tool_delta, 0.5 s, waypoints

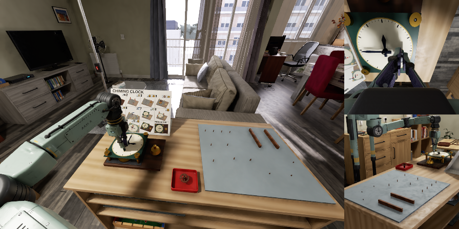R -249 485 451, 0 100 0, -9 0 -100, 3. Base. Camera 604, 0 56 83, 100 0 0

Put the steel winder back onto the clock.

R500500512499500500497 B500500500
